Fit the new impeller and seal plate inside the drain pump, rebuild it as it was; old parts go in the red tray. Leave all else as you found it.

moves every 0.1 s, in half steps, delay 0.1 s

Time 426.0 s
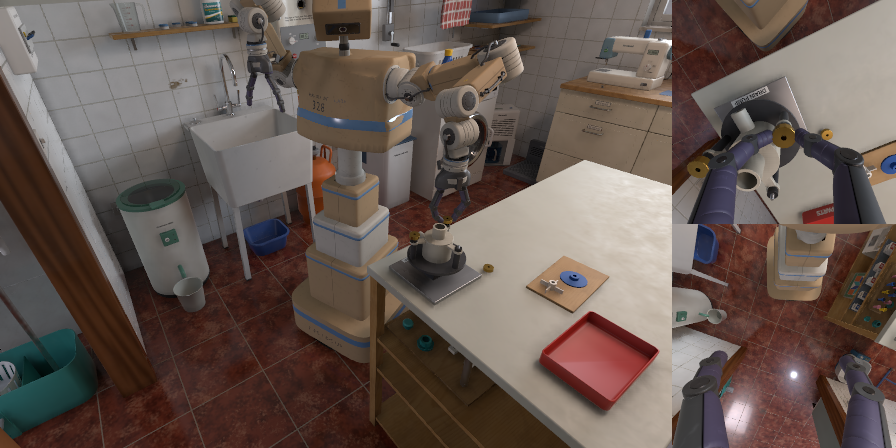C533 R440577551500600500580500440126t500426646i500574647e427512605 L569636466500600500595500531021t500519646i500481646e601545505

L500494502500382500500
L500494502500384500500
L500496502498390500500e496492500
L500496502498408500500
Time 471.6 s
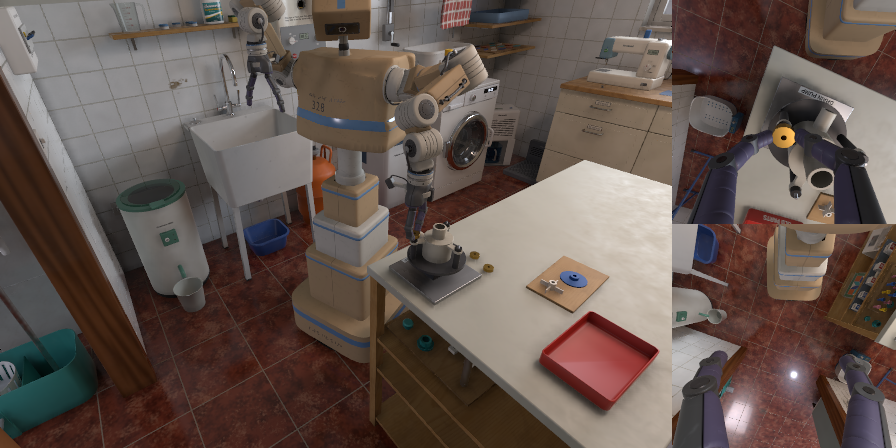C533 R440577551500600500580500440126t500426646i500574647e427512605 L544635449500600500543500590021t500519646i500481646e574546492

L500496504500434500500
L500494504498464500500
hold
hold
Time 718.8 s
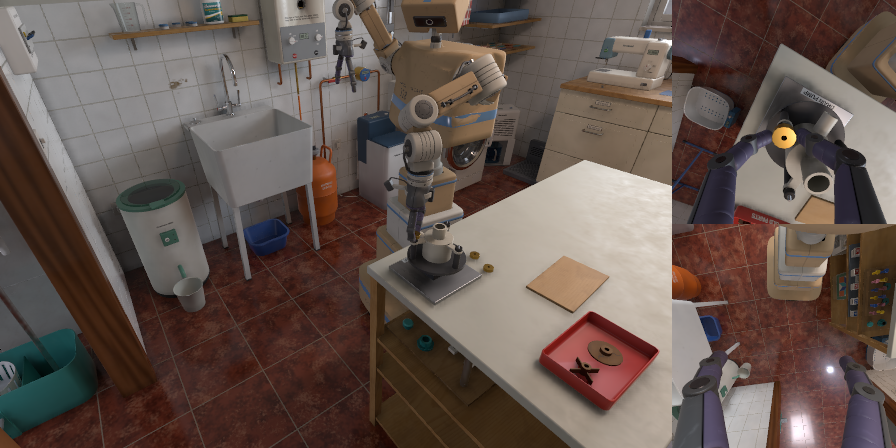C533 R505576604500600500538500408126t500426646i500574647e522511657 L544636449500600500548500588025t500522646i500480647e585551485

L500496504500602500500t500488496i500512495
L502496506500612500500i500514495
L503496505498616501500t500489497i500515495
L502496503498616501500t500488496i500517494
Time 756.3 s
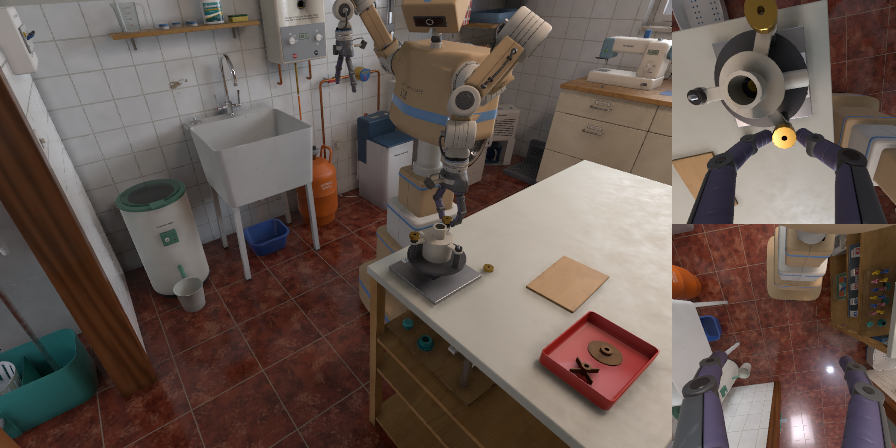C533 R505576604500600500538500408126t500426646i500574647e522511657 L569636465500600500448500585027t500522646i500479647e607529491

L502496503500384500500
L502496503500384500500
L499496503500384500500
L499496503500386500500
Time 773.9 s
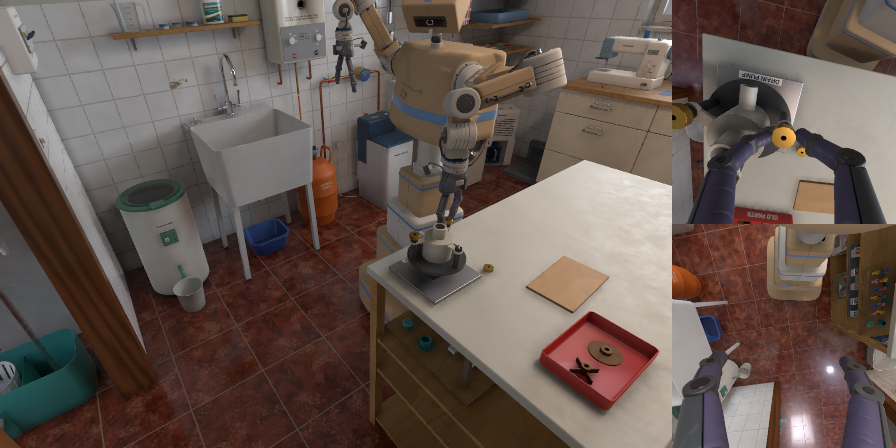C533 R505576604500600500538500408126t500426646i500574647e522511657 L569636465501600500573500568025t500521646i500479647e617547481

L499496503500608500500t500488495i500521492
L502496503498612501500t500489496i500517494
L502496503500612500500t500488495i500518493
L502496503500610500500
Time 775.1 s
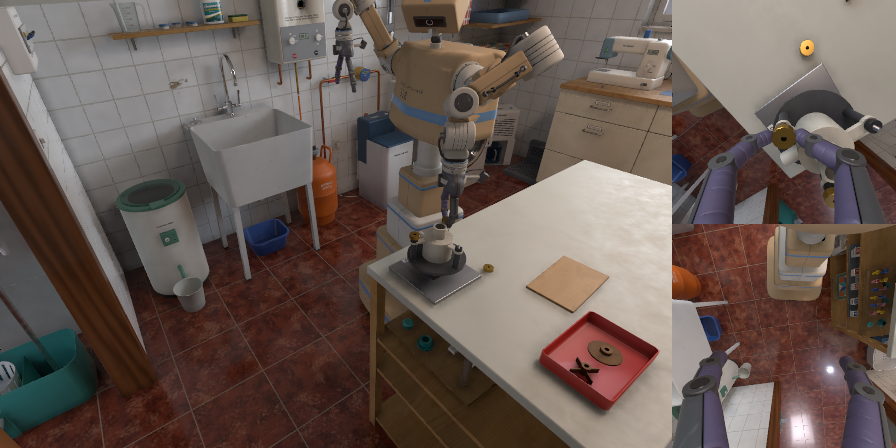C533 R505576604500600500538500408126t500426646i500574647e522511657 L569637465500600500499500400021t500519645i500481646e613538485

L502496503500612500500
L502496503500612500500
L504496502500612500500
L504496502498612501500
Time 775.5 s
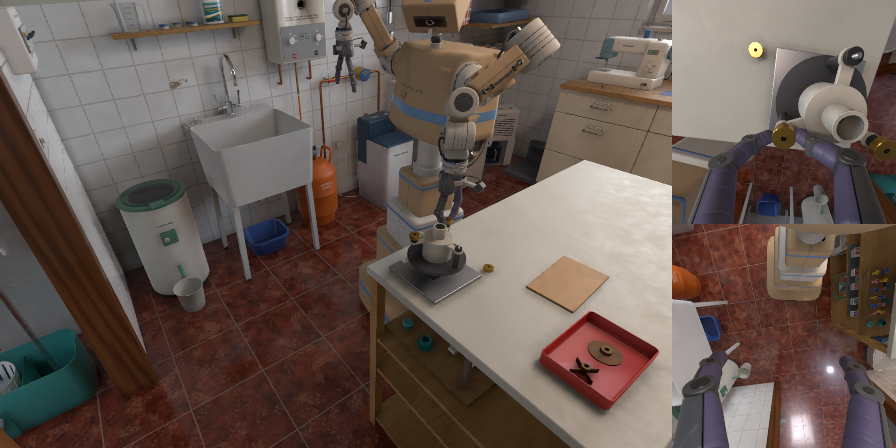C533 R505576604500600500538500408126t500426646i500574647e522511657 L569637466500600500420500440021t500520645i500481646e611534487

L501496502498610501500
L501496502500610500500
L501496502500610500500
L501496502500606500500
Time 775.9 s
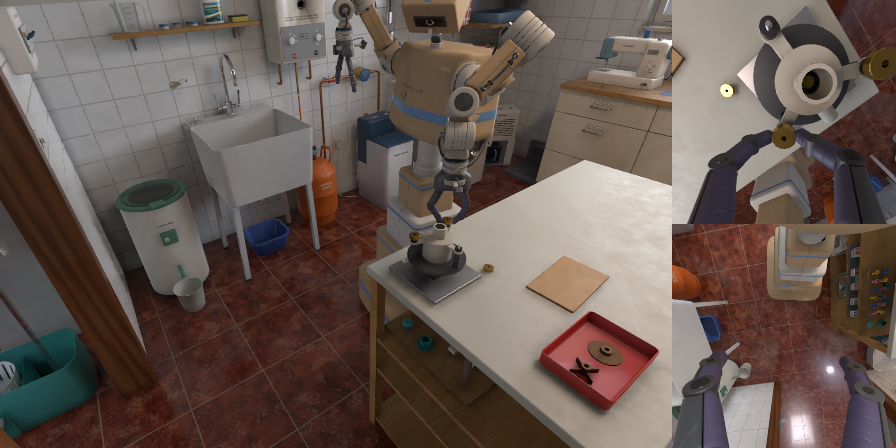C533 R505576604500600500538500408126t500426646i500574647e522511657 L569637466500600500401500517022t500520645i500481646e607530489

L501496502498588501500e496500500
L501496502498564501500
L500496500500534500500
L498496501500514500500
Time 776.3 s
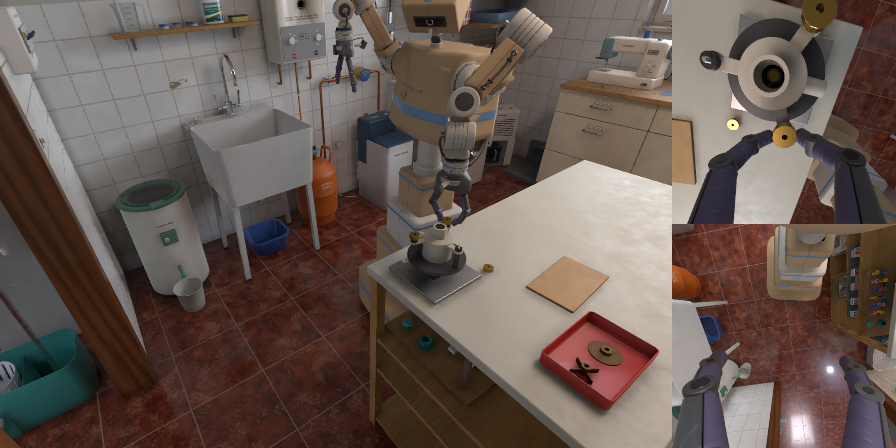C533 R505576604500600500538500408126t500426646i500574647e522511657 L570637466500600500426500568021t500520646i500482646e606529490

hold
hold
L499496503498542501500e496500500
L499496503500578500500e501504497
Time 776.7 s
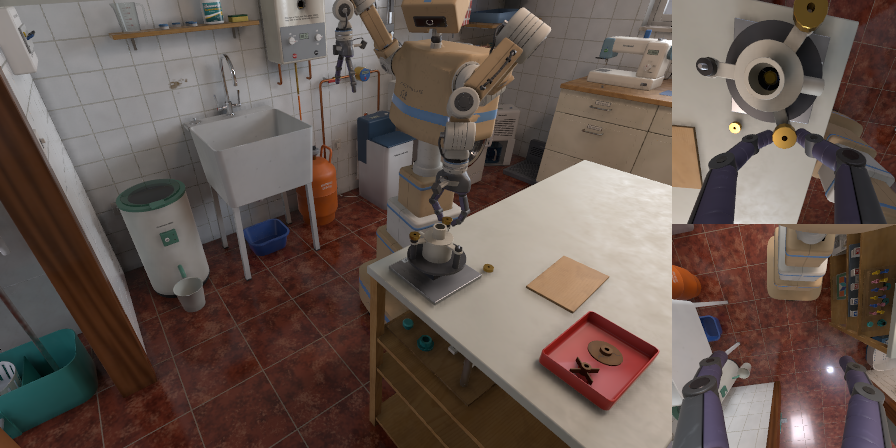C533 R505576604500600500538500408126t500426646i500574647e522511657 L569637465500600500431500572021t500520645i500482646e606529491

L502496503500560500500
L502496503500522500500
hold
hold
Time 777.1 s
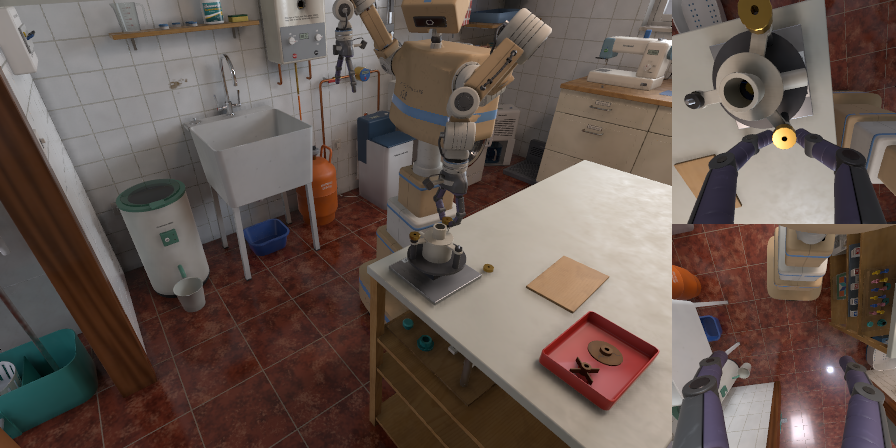C533 R505576604500600500538500408126t500426646i500574647e522511657 L569637465500600500459500591020t500519645i500482646e606529490

Lt500494498i500509497
L502496503500502500500t500501500i500501500
Lt500502500i500498500
L499492503t500504500i500496500
L499476503t500507500i500492500
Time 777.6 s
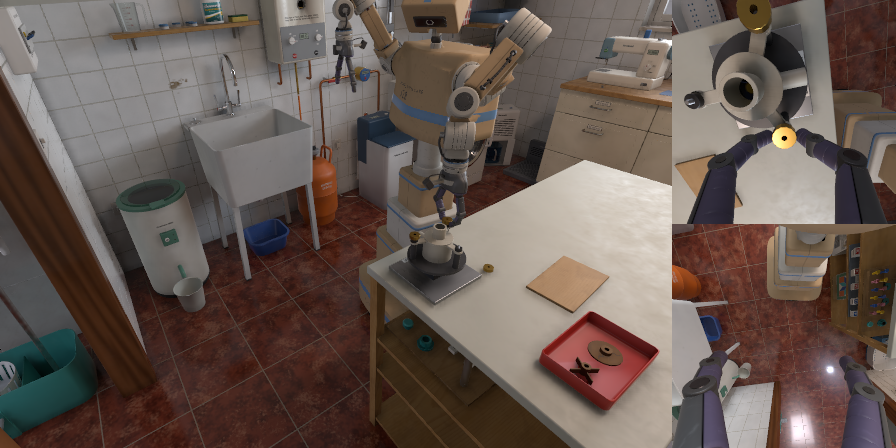C533 R505576604500600500538500408126t500426646i500574647e522511657 L569637465500600500460500592025t500522646i500480646e606529491

L504458502500494500500i500492500
L519456497500468500500
L537464488500438500500
L550486482500414500500i500499500
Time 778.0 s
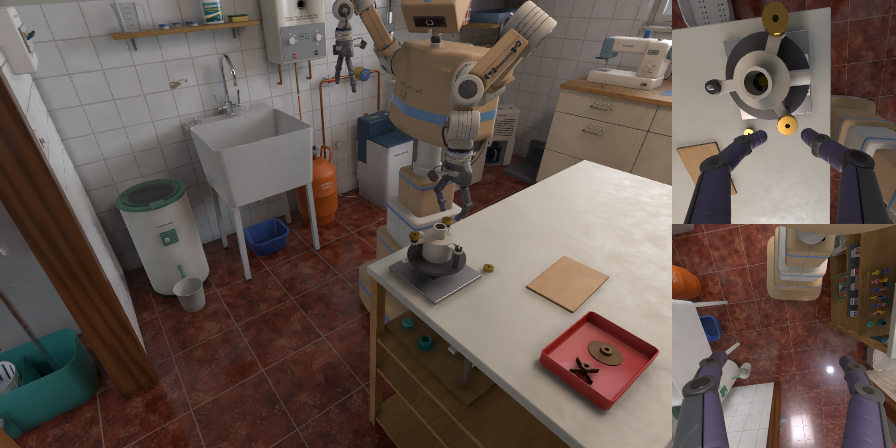C533 R505576604500600500538500408126t500426646i500574647e522511657 L572629464500600500446500584039t500528646i500472646e609526493

L555504479500402500500
L555514479500396500500
L552516481500394500500
L547520484499396498500
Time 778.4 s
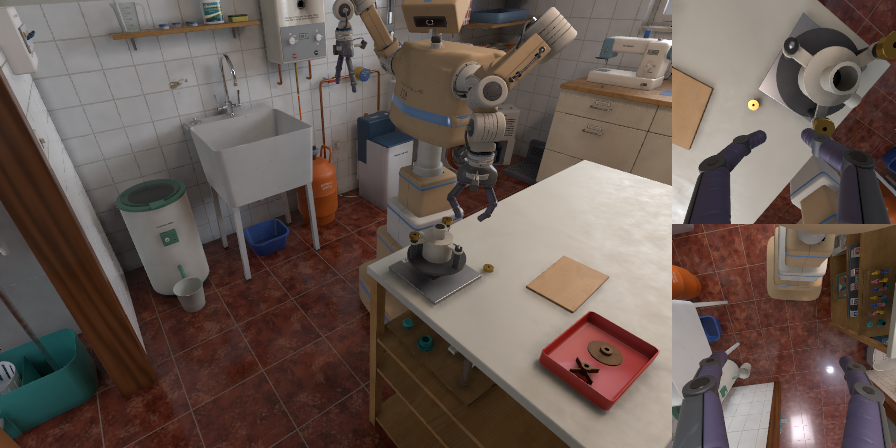C533 R505576604500600500538500408126t500426646i500574647e522511657 L583631459499600500403499526039t500528646i500472646e620529490

L544524487499396498500
L539528487499396498500
L536534489500396500500
L530540491500396500500
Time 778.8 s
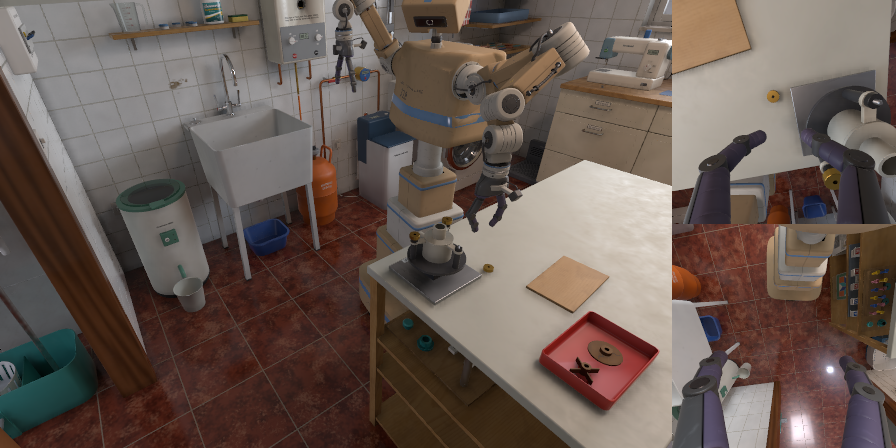C533 R505576604500600500538500408126t500426646i500574647e522511657 L591636456500600500408500460039t500528646i500472646e628537487

L526542493499396498500
L523546495499394498500
L517550497498396501500
L515556498498394501500
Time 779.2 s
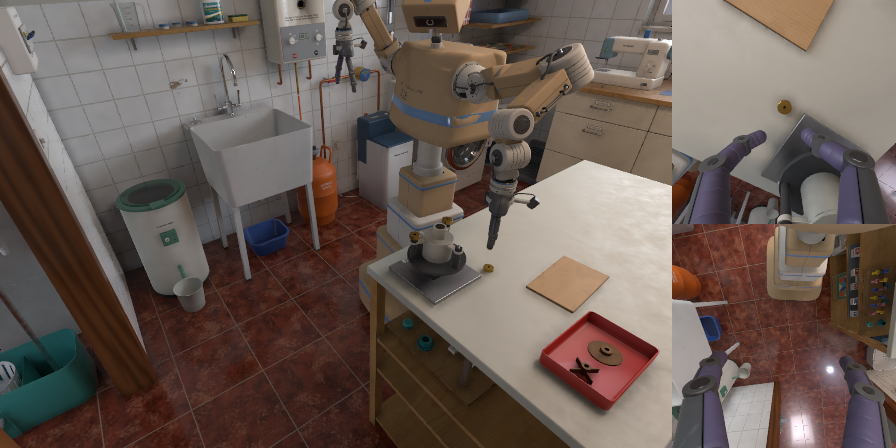C533 R505576604500600500538500408126t500426646i500574647e522511657 L597648454500600500472500404039t500528646i500472646e633547484

L512560500499400498500
L507554500499416498500
L504546502500436500500
L504524502498464501500
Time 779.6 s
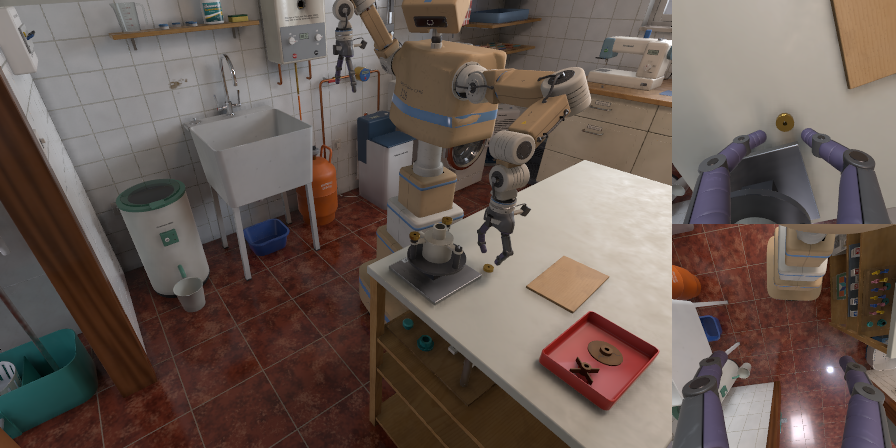C533 R505576604500600500538500408126t500426646i500574647e522511657 L598660453500600500538500407039t500528646i500472646e635560482

L502506503
hold
hold
L504516502
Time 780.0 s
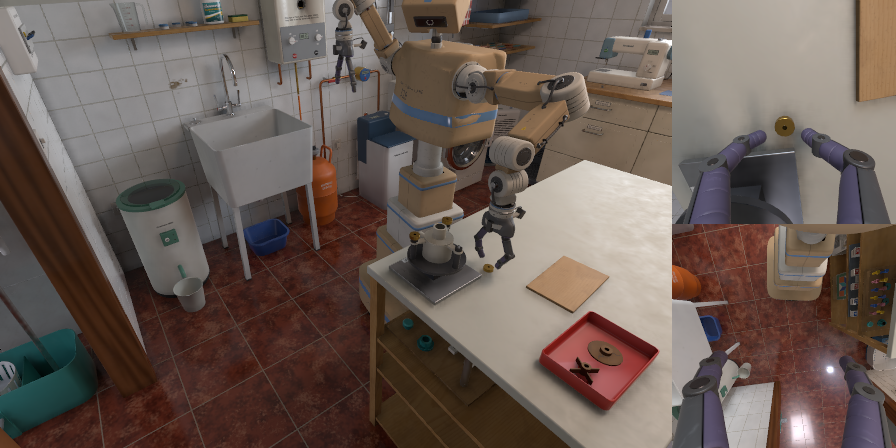C533 R505576604500600500538500408126t500426646i500574647e522511657 L598662453500600499547500412039t500528646i500472646e635562481

L503532501t500496499i500506499
L503530501t500501500i500500501
L501520502500500500500t500495500i500507499
Lt500501501i500499501
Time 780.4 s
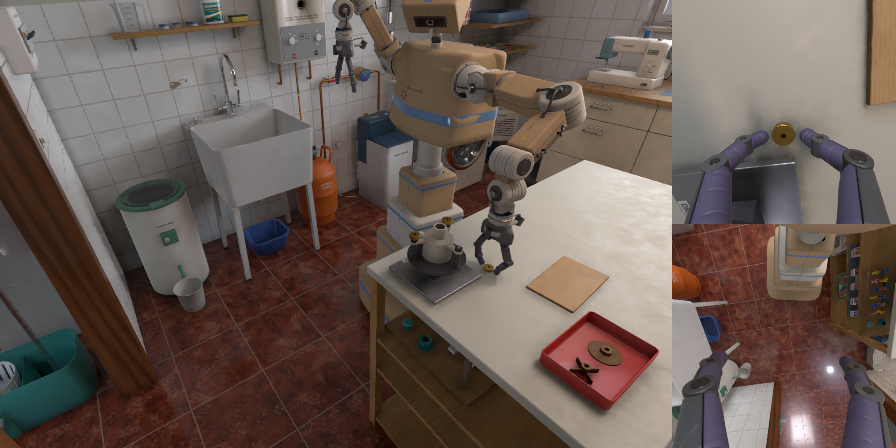C533 R505576604500600500538500408126t500426646i500574647e522511657 L599668453500600500547500412035t500526645i500475646e634568481

Li500499500
hold
hold
Lt500495500i500504500
hold
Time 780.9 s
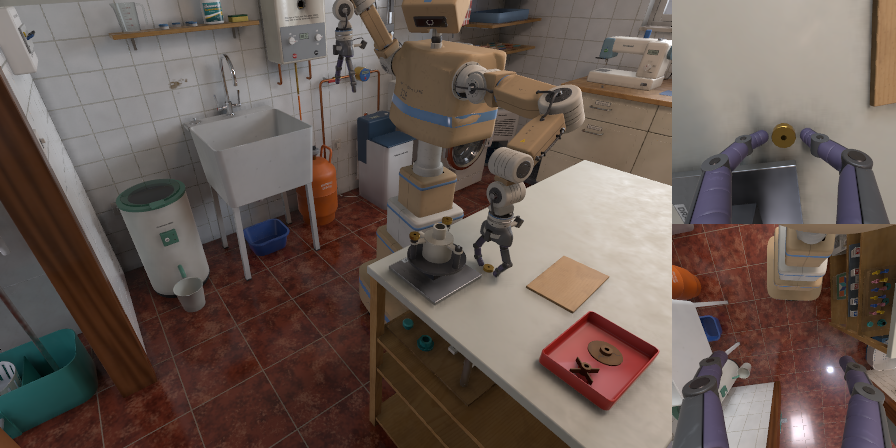C533 R505576604500600500538500408126t500426646i500574647e522511657 L598669453500600500547500412036t500527646i500474646e634569481

Lt500495500
Lt500495500i500504500
Lt500495500i500504500
Lt500495500i500504500
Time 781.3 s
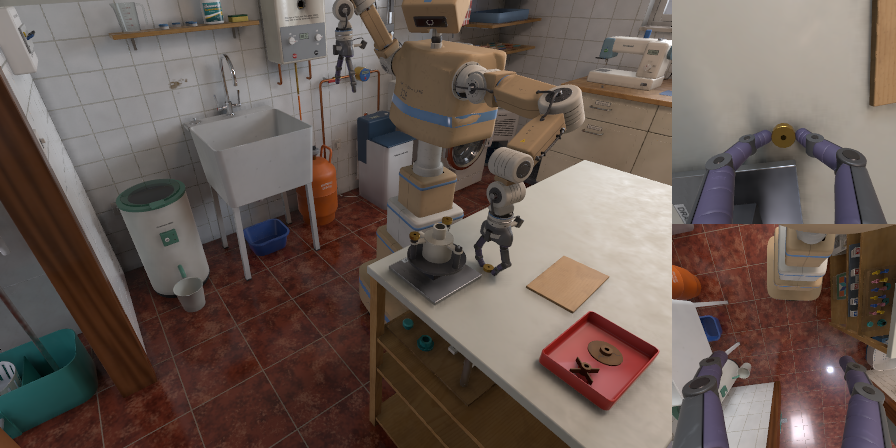C533 R505576604500600500538500408126t500426646i500574647e522511657 L598669452500600500547500412025t500520646i500479646e634569481

Lt500498499i500503499
Lt500493497i500510496
L502486503t500489495i500517493
L502474503t500487495i500519493
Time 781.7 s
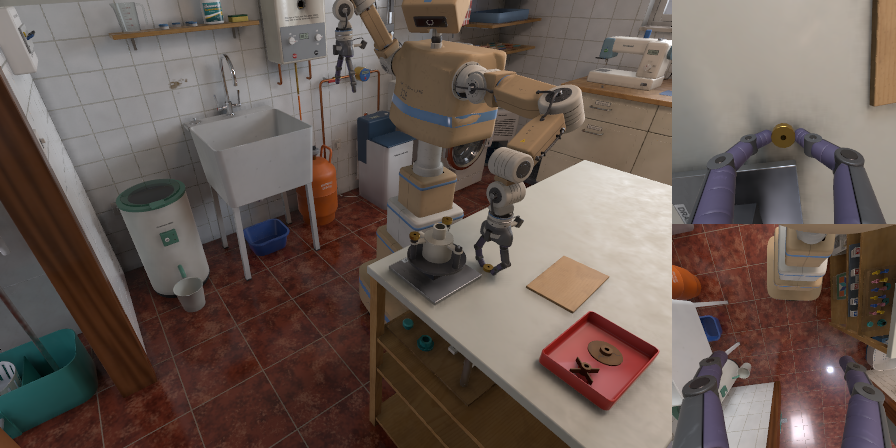C533 R505576604500600500538500408126t500426646i500574647e522511657 L598669453500600500547500412022t500519646i500480646e634569481

L502462503
L503458505
L502470503
L502488503
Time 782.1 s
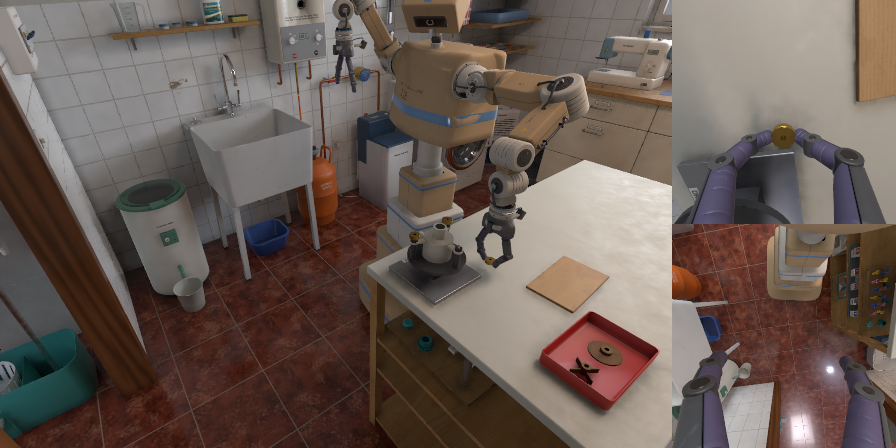C533 R505576604500600500538500408126t500426646i500574647e522511657 L599662453500600500547500412020t500518646i500481646e635563481

L502496503
hold
L502492503500496500500
L498474501500478500500
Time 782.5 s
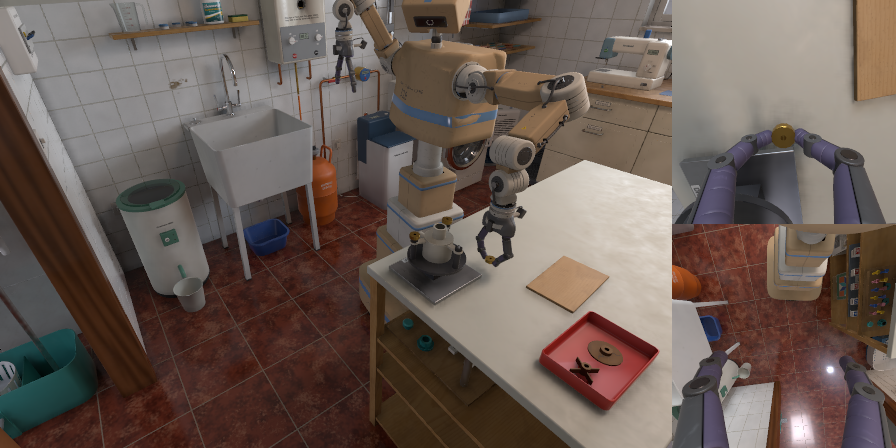C533 R505576604500600500538500408126t500426646i500574647e522511657 L599662453500600500548500412020t500518646i500481646e635562481

L494456499500456500500
L485442495500430500500e494494499
L477436491500408500500e482478497
L471442488500400500500e467464497
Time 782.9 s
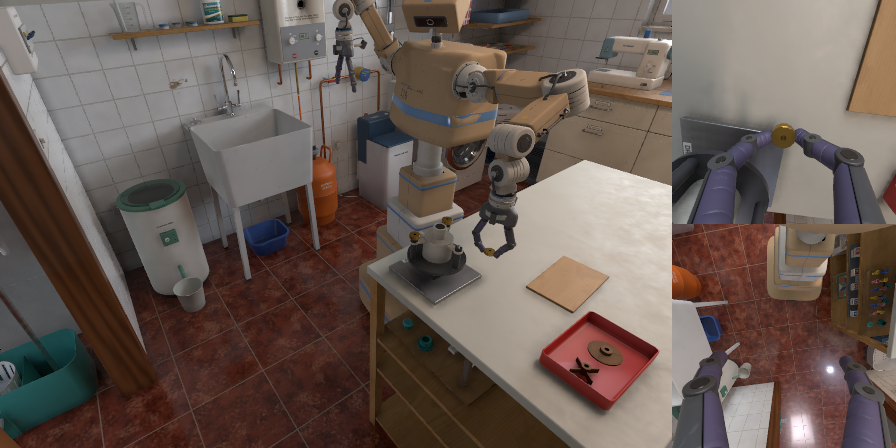C533 R505576604500600500538500408126t500426646i500574647e522511657 L596654451500600500572500431020t500518646i500481646e635560482

L465448486500396500500e459470495
L463452486501396502500
L463456483501398502500
L462458481500400500500
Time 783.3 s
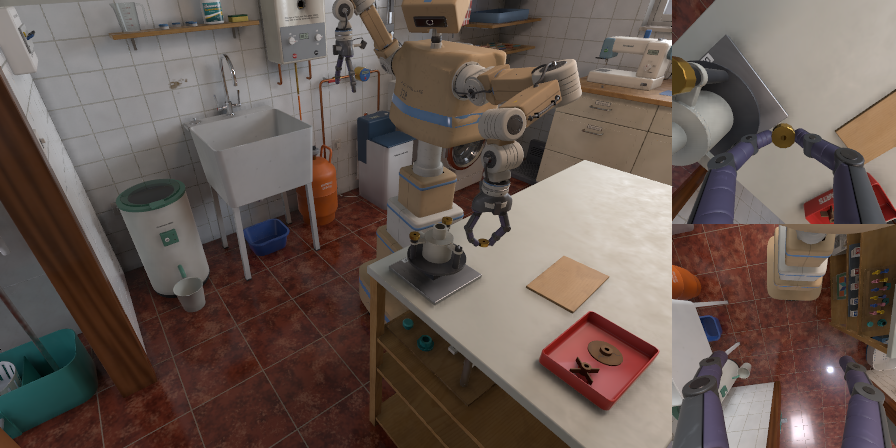C533 R505576604500600500538500408126t500426646i500574647e522511657 L588642447500600500600500509020t500518646i500481646e627554481

L460460482500398500500e442468501
L458458482498398501500e441470504
L454458479498398501500
L451464479498404501500
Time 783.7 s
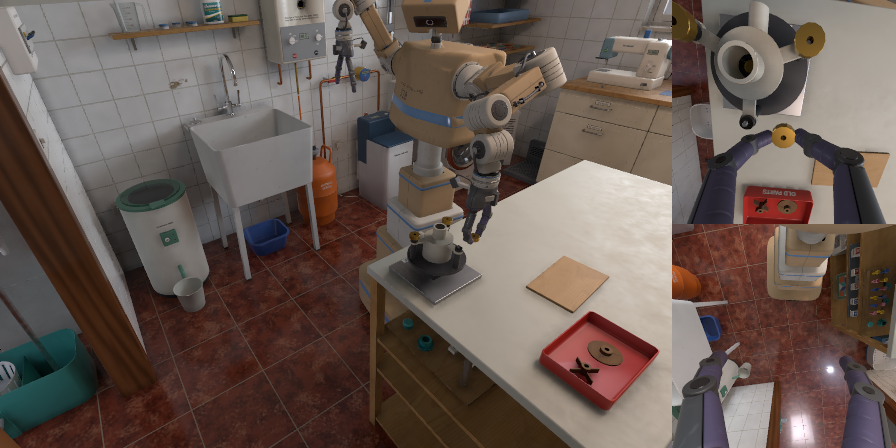C533 R505576604500600500538500408126t500426646i500574647e522511657 L580635443500600500574500568020t500518646i500481646e616548481

L451472479500414500500
L466494484500438500500
L483514492498462501500
L497512499498482501500
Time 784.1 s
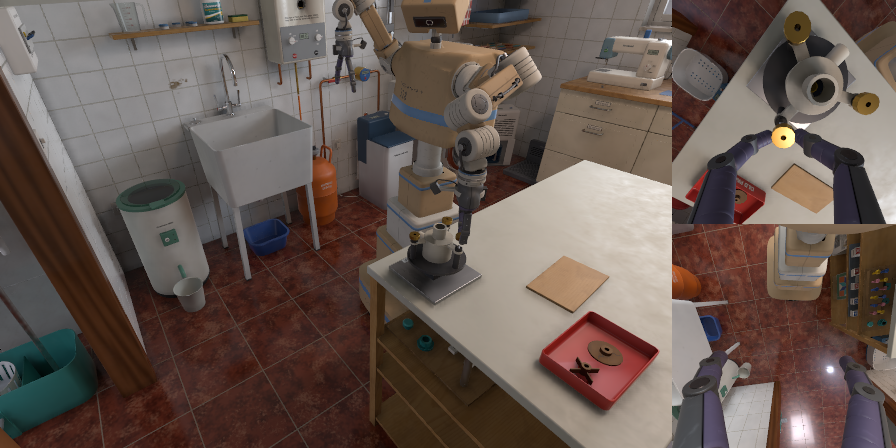C533 R505576604500600500538500408126t500426646i500574647e522511657 L571631438501600501522499598020t500518646i500481646e602547482

L502502503
hold
hold
L502496503498500501500
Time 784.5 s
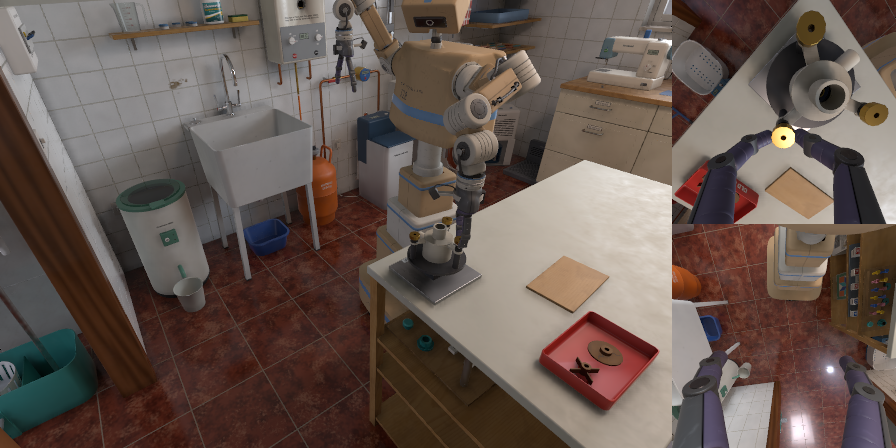C533 R505576604500600500538500408126t500426646i500574647e522511657 L570633438500600500514500599020t500518646i500481646e601549481

L502500503
L502502503
L502504503
L502504503
